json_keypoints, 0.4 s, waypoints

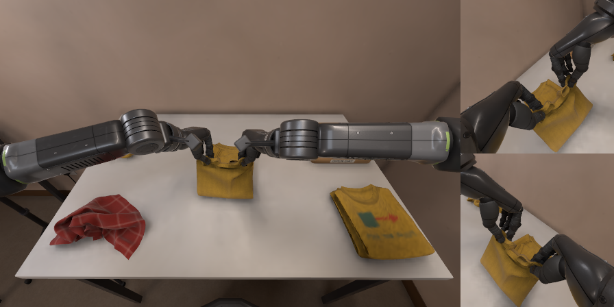R 490 -38 927, 6 25 -97, 96 25 13, 0, tips 16 37 125, 22 52 126, 4 53 124, -13 48 121, -27 49 110. L 496 64 926, 1 -25 -97, -90 42 -12, 0, tips 17 -38 124, 21 -53 126, 6 -52 125, -12 -44 119, -27 -49 109. Base. Head 0 42. Camera 112 0 1346, 69 0 -72, 0 -100 0
{"right": {"points": [482.5, -68.3, 1043.4, 480.2, -40.5, 926.2, 499.7, -35.4, 928.8], "thumb": [15.6, 36.8, 124.5], "index": [21.7, 51.8, 126.1], "middle": [3.5, 52.6, 124.2], "ring": [-12.7, 47.6, 121.3], "little": [-27.1, 48.7, 109.6]}, "left": {"points": [494.2, 94.4, 1042.4, 486.9, 68.2, 925.1, 504.9, 59.8, 927.6], "thumb": [17.0, -37.8, 124.3], "index": [21.2, -52.6, 126.3], "middle": [5.9, -52.2, 125.1], "ring": [-11.5, -44.4, 119.4], "little": [-27.2, -49.1, 109.5]}, "base": [0.0, 0.0, 0.000], "head": [0.000, 0.732]}

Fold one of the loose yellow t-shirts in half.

{"right": {"points": [542.9, -70.5, 1027.1, 532.5, -45.8, 909.7, 551.9, -40.7, 910.8], "thumb": [20.4, 77.8, 100.9], "index": [18.6, 26.6, 113.8], "middle": [5.2, 43.1, 119.5], "ring": [-12.6, 47.9, 121.3], "little": [-27.0, 48.7, 109.6]}, "left": {"points": [554.7, 86.4, 1026.0, 540.0, 63.7, 908.6, 558.0, 55.2, 909.7], "thumb": [20.7, -77.5, 101.2], "index": [18.4, -25.6, 113.0], "middle": [5.0, -41.5, 119.5], "ring": [-11.4, -43.7, 119.0], "little": [-27.1, -49.0, 109.5]}, "base": [-0.7, 0.0, 0.000], "head": [-0.003, 0.731]}
